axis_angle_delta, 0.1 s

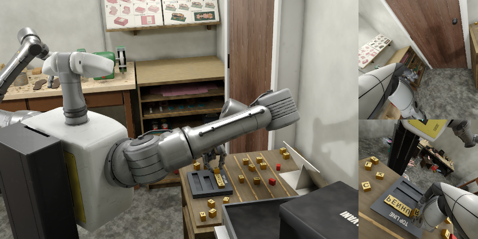R 532 -133 69, 13 -11 -99, -70 69 -17, 7, tips 16 34 134, 18 66 135, 7 48 68, -11 46 60. L 380 558 338, 0 0 -100, -100 0 0, 104, tips 9 10 133, 25 -112 135, 6 -113 135, -11 -113 131. Camera -527 -882 823, 70 60 -39, 64 -77 -5

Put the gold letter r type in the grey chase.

right position: -0.1 -0.1 -1.0; rotation: 0.14 0.02 -0.99 0.8; gripper: 0.0; thumb: 0.3 2.0 -0.7; index: 0.2 -2.0 -0.8; middle: 0.0 0.0 0.0; ring: 0.0 -0.1 0.1
left position: 0.0 0.0 0.0
